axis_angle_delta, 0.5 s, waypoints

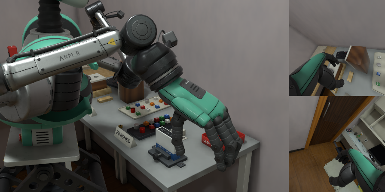R 261 -479 343, 1 -1 -100, 77 -63 1, 60, tips 15 9 124, 21 84 125, 4 84 125, -12 85 122, -27 87 109. L 269 538 274, 1 1 -100, -36 -93 -2, 52, tips 15 -14 125, 24 -80 126, 6 -81 125, -10 -40 66, -22 -39 59. Base. Camera 50 -907 645, 24 89 -39, 96 -27 -3

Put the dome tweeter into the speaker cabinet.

right position: 0.0 0.0 0.0; gripper: 6.0; thumb: 0.0 -0.1 0.0; index: 0.0 0.0 0.0; middle: 0.0 0.0 0.0; ring: 0.0 0.0 0.0; little: 0.0 0.0 0.0
left position: 15.7 -13.2 0.0; rotation: -0.38 -0.45 -0.81 1.1; gripper: 5.2; thumb: 0.0 0.0 0.0; index: 0.0 0.0 0.0; middle: 0.0 0.0 0.0; ring: 0.0 0.0 0.0; little: 0.0 0.0 0.0
base: 0.0 0.0 0.0
